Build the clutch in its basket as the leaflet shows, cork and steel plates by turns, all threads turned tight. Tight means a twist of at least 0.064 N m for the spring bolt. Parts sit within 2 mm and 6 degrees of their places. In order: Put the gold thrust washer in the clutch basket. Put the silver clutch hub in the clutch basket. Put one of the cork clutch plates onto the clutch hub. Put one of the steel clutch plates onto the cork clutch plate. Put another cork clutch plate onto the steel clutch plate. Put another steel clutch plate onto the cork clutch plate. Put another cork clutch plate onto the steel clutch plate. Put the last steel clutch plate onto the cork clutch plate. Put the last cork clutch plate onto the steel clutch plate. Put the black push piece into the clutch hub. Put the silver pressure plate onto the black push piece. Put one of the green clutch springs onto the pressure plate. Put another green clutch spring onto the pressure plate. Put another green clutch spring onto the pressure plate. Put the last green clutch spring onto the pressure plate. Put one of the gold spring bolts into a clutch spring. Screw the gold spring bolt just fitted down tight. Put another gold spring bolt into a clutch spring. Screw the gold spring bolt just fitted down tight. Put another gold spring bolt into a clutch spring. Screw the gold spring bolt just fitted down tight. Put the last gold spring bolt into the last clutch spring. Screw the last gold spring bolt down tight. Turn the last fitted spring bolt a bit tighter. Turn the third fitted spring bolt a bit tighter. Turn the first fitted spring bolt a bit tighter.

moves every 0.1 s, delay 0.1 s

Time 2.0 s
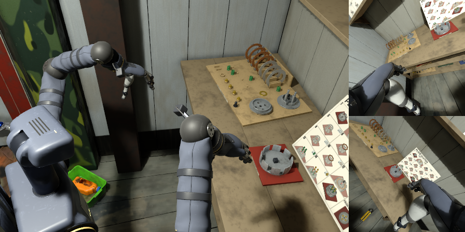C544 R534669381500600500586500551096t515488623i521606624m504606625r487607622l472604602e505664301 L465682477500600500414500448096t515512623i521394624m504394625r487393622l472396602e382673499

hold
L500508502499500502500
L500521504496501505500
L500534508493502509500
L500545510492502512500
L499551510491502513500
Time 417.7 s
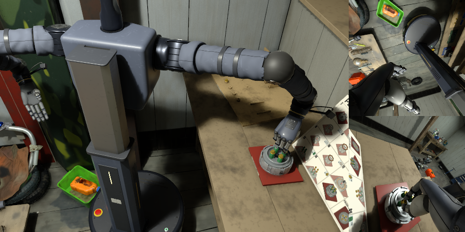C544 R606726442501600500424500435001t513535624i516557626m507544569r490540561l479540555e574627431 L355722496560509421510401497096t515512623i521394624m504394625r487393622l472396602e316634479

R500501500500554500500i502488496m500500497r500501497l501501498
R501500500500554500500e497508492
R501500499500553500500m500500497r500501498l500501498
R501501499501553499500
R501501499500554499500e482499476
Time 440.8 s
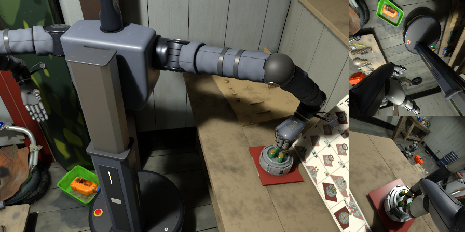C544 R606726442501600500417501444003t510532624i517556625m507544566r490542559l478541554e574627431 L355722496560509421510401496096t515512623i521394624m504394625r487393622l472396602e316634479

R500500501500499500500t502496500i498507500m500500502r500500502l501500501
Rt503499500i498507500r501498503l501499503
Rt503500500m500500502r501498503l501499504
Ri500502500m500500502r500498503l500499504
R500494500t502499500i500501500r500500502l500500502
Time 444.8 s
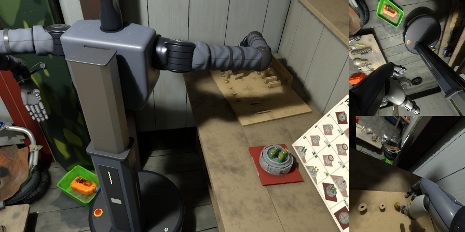C544 R567731576500600500403500524011t515529624i515565625m506544575r490540566l479539560e581661499 L355722496560509421510401496096t515512623i521394624m504394625r487393622l472396602e316634479

R500519501
R500516500
R500512500
hold
R500502500
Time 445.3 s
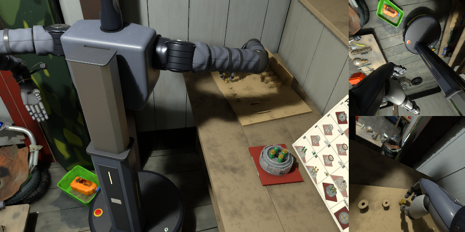C544 R567740576500600500403500524011t515529624i515565625m506544575r490540566l479539560e579666501 L355722496560509421510401496096t515512623i521394624m504394625r487393622l472396602e316634479

hold
hold
Rt500504500i500496500
Ri500495500
Rt500504500i500495500
Rt500504500i501495500
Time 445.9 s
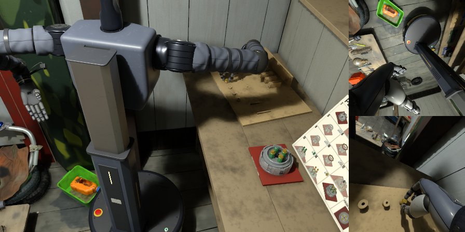C544 R567740576500600500403500524006t515532624i515561626m506544575r490540566l479539560e579666501 L355722496560509421510401496096t515512623i521394624m504394625r487393622l472396602e316634479

Rt500504500i501494500
Rt500499500i500499500
Rt500503499i500495498m500500499r500501499
Rt501507498i501493497m500500497r500501498l500500498
R500499500r500500497
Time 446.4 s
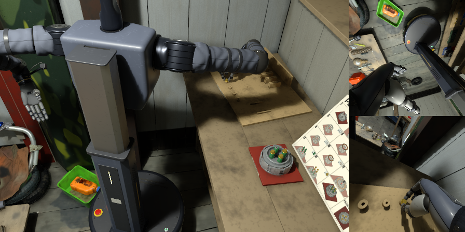C544 R567740576500600500403500524002t515534624i516557625m506544573r490540565l479539559e579666501 L355722496560509421510401496096t515512623i521394624m504394625r487393622l472396602e316634479

R500491500t501509498i501493498m500500497r500500497l500500497
R500483500t501509497i501492497m500500497r500500497
R500480500t501510497i502491497m500500497r500500497l501501498
R500482499t501511496i502489496m500500497r500500497l501501498
R500489500
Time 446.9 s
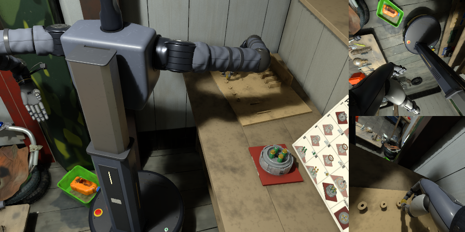C544 R567733576500600500403500524001t515535624i516557625m506544569r490540561l479540556e580663500 L355722496560509421510401496096t515512623i521394624m504394625r487393622l472396602e316634479

R500497500t501511497m500500497r500501497l500500498
hold
Rm500500497l500500498
R500500498500499500500m500500497r499501498l500501498
R503498488500496500500
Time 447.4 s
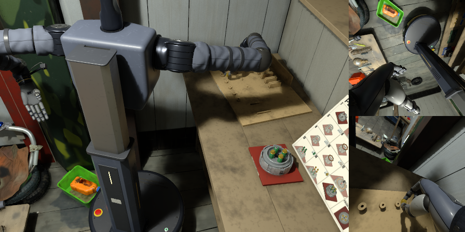C544 R567732576500600500403500524001t515535624i516557625m507545564r490541557l479541552e581662499 L355722496560509421510401496096t515512623i521394624m504394625r487393622l472396602e316634479

R506497476500492500500
R509495464500489500500m500501499r500502499l500501499
R511494455500486500500
R513494451500485501500
R513494451500485501500
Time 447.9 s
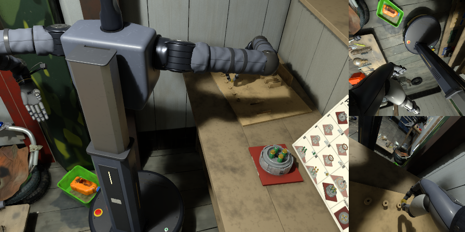C544 R571729558501600501400500505001t515535624i516557625m507545563r490543556l478542551e584659489 L355722496560509421510401496096t515512623i521394624m504394625r487393622l472396602e316634479

R512493451499484500500
R512493451499484500500
R513494450499484501500
R513494450499484501500
R513494450499484500500
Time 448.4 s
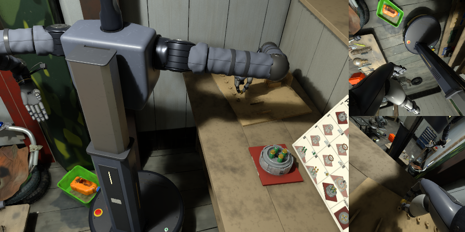C544 R579725528500600501404500472001t515535624i516557625m507546563r490543556l478542551e587649467 L355722496560509421510401496096t515512623i521394624m504394625r487393622l472396602e316634479

R513494450499484500500
R512493451500484500500
R512493451500485500500
R513494451499485500500
R513494450499484500500e492484473
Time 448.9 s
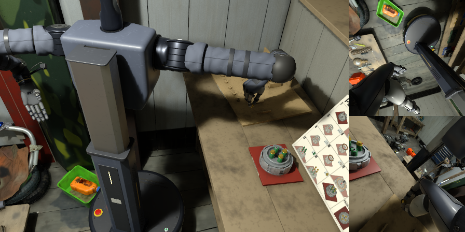C544 R585722503500600501415500447001t515535624i516557625m507546563r490543556l478542551e585641454 L355722496560509421510401496096t515512623i521394624m504394625r487393622l472396602e316634479

R512493451499484500500
R512493451499485500500
R513494450499485500500
R513494451500484500500
R512493451500484500500
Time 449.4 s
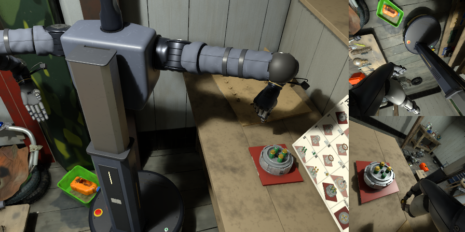C544 R593718472499600500438500422001t515535624i516557625m507546563r490543556l478542551e577627436 L355722496560509421510401496096t515512623i521394624m504394625r487393622l472396602e316634479

R512493451499485500500e483482478
R512494453499485500500t502511496i501490497e483484480
R511497457500486500500e485485484
R507506471500491500500e493493493
R504514487499496500500
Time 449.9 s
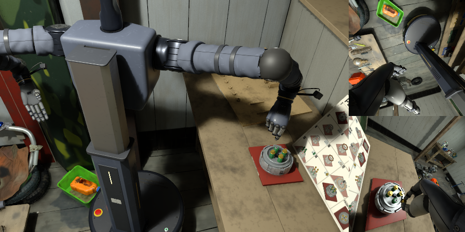C544 R599717448499600501460500409001t516536624i516558626m507546563r490543556l478542551e569619427 L355722496560509421510401496096t515512623i521394624m504394625r487393622l472396602e316634479

R502511496499498500500
hold
hold
hold
R500504500500500499500
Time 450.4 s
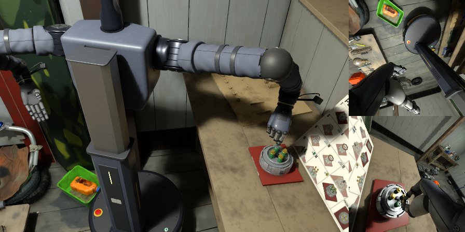C544 R599720447499600500461499408001t516536624i516558626m507546563r490543556l478542551e570620428 L355722496560509421510401496096t515512623i521394624m504394625r487393622l472396602e316634479

R501508500
R501508500500500499500
R501506501
hold
hold
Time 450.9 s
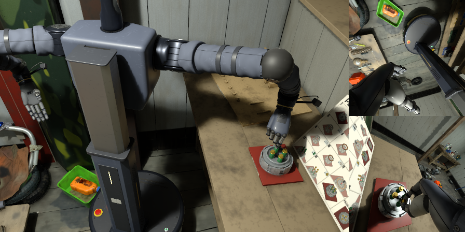C544 R600723447500600500461500408001t516536624i516558626m507546563r490543556l478542551e571621429 L355722496560509421510401496096t515512623i521394624m504394625r487393622l472396602e316634479

hold
R500500499501501500500
R500501499
R500502500t501509497i502488496
R500503501
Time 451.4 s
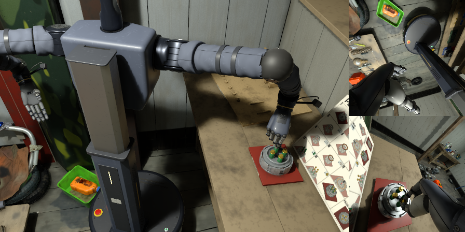C544 R600724447500600501461501408001t516536624i516558626m507546563r490543556l478542551e571621429 L355722496560509421510401496096t515512623i521394624m504394625r487393622l472396602e316634479

R500503500
R500503500
hold
hold
R501500500
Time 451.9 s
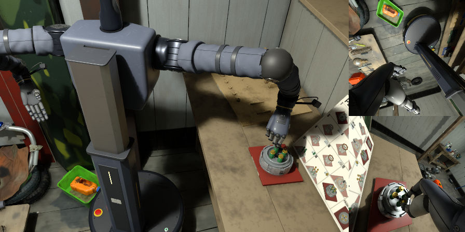C544 R600724447501600501460501408001t516535624i516557625m507545563r490543556l478542551e571621429 L355722496560509421510401496096t515512623i521394624m504394625r487393622l472396602e316634479

R501498500
R501498501
hold
R500501500
R500503500
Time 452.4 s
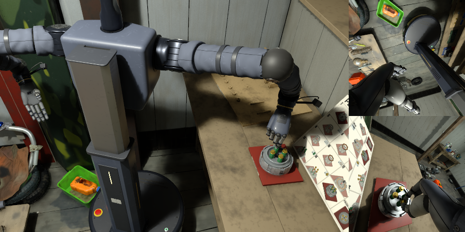C544 R600723447501600501461501408001t516535624i516557625m507545563r490543556l478542551e571621429 L355722496560509421510401496096t515512623i521394624m504394625r487393622l472396602e316634479

R500503500
R500503500
hold
R501503500
hold
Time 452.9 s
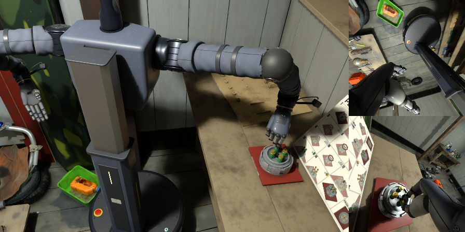C544 R600724447501600501460501408001t515535624i516557625m507545563r490543556l478542551e571621429 L355722496560509421510401496096t515512623i521394624m504394625r487393622l472396602e316634479

hold
R500500500
R500498500
R500498501
hold
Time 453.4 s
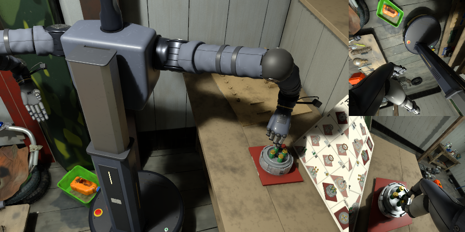C544 R600724448500600501461501408001t516535624i516557625m507545563r490543556l478542551e571621429 L355722496560509421510401496096t515512623i521394624m504394625r487393622l472396602e316634479

R499501500
R500503500
R500503500
R500503500
hold
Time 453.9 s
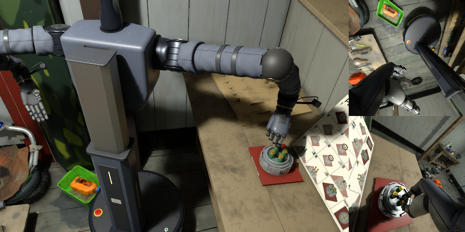C544 R600724448501600501460501408001t515535624i516557625m507545563r490543556l478542551e571621429 L355722496560509421510401496096t515512623i521394624m504394625r487393622l472396602e316634479

hold
R501500500
R501498500
R501498499
hold
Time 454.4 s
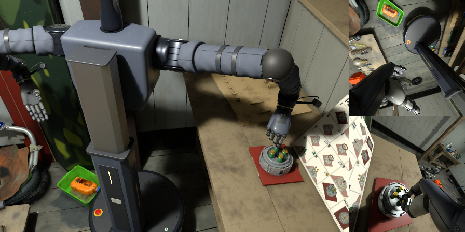C544 R600724447500600501461501408001t516535624i516557625m507545563r490543556l478542551e571621429 L355722496560509421510401496096t515512623i521394624m504394625r487393622l472396602e316634479

R500501499
R500502499
R500503500
R500503500
R500503500
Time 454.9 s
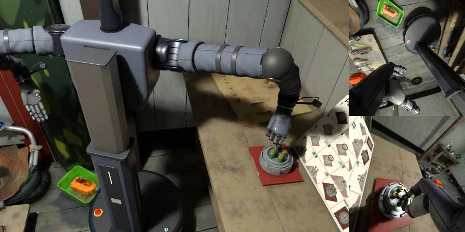C544 R600724447501600501460501408001t515535624i516557625m507545563r490543556l478542551e571621429 L355722496560509421510401496096t515512623i521394624m504394625r487393622l472396602e316634479

hold
hold
R501500500
R501498500e498502496
hold
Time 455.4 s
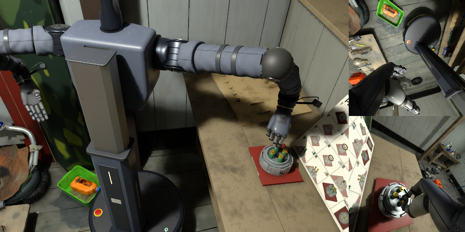C544 R600724447501600501461501408001t516535624i516557625m507545563r490543556l478542551e571621429 L355722496560509421510401496096t515512623i521394624m504394625r487393622l472396602e316634479

R500499502
R500500502
R500502501
R500503500
R500503500
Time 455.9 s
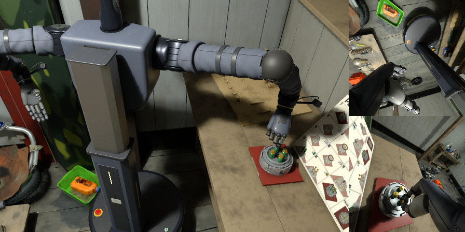C544 R600724448501600501461501408001t515535624i516557625m507545563r490543556l478542551e571622429 L355722496560509421510401496096t515512623i521394624m504394625r487393622l472396602e316634479

hold
R500503500
hold
hold
R500500500
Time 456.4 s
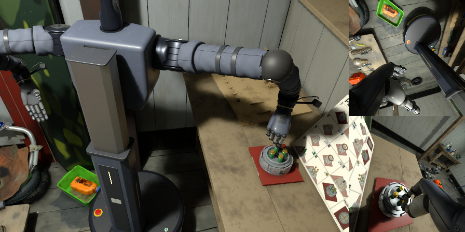C544 R600724448501600501460501408001t515535624i516557625m507545563r490543556l478542551e571622429 L355722496560509421510401496096t515512623i521394624m504394625r487393622l472396602e316634479

R500498499
R500498498
R500499498
R500501499
R500502499
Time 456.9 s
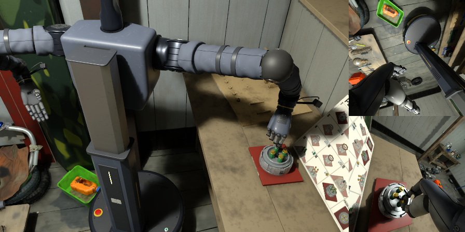C544 R600724447501600501461501408001t516535624i516557625m507545563r490543556l478542551e571621429 L355722496560509421510401496096t515512623i521394624m504394625r487393622l472396602e316634479

R500503500
R500503500
R500503500
hold
hold
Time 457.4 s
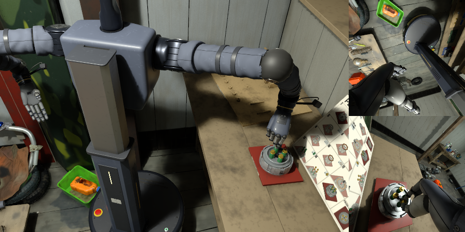C544 R600724447501600501460501408001t515535624i516557625m507545563r490543556l478542551e571621429 L355722496560509421510401496096t515512623i521394624m504394625r487393622l472396602e316634479

R500500500
R500498500
R500498501
R499499503
R498501502
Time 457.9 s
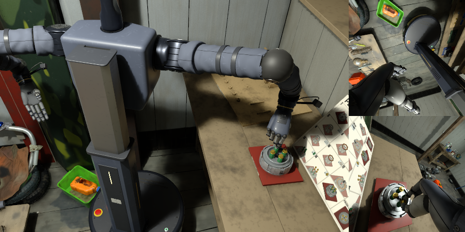C544 R600723447501600501461501408001t516535624i516557625m507545563r490543556l478542551e571621429 L355722496560509421510401496096t515512623i521394624m504394625r487393622l472396602e316634479

R499502501
R500503500
R500503500
R500503500
hold
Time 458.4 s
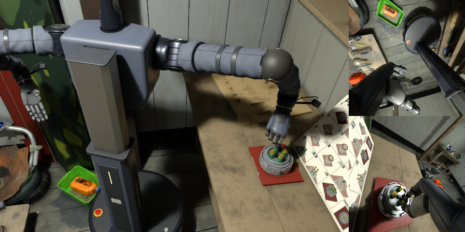C544 R600724448501600501460501408001t515535624i516557625m507545563r490543556l478542551e571621429 L355722496560509421510401496096t515512623i521394624m504394625r487393622l472396602e316634479

hold
R501500500
R501498500
R501498500
R501499501
R501501501
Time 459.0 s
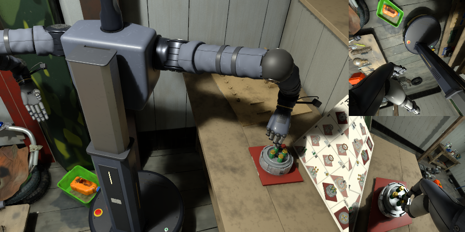C544 R600724448500600501461501408001t516535624i516557625m507545563r490543556l478542551e571621429 L355722496560509421510401496096t515512623i521394624m504394625r487393622l472396602e316634479

R500502501
R500503500
R500503500
R500503500
hold
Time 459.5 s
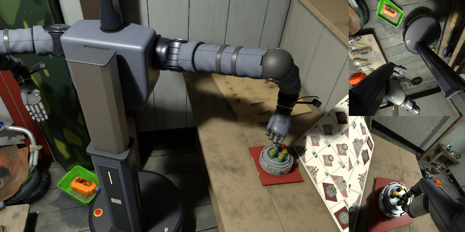C544 R600724448501600501460501408001t515535624i516557625m507545563r490543556l478542551e572622429 L355722496560509421510401496096t515512623i521394624m504394625r487393622l472396602e316634479

hold
R500500500
R500498500
R501498499
R502499498
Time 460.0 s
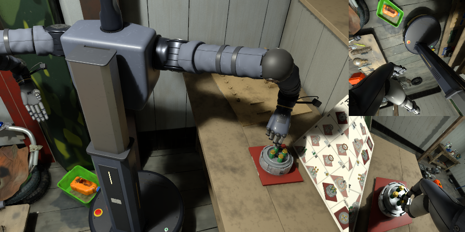C544 R600724448500600501461501408001t516535624i516557625m507545563r490543556l478542551e571621429 L355722496560509421510401496096t515512623i521394624m504394625r487393622l472396602e316634479

R501501498
R500502499
R500503500
R500503500
R500503500
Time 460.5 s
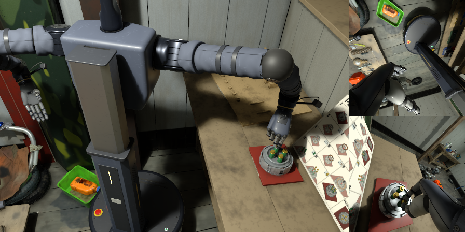C544 R600724447501600501460501408001t516535624i516557625m507545563r490543556l478542551e571621429 L355722496560509421510401496096t515512623i521394624m504394625r487393622l472396602e316634479

hold
hold
R501500500
R500498500
R499498499
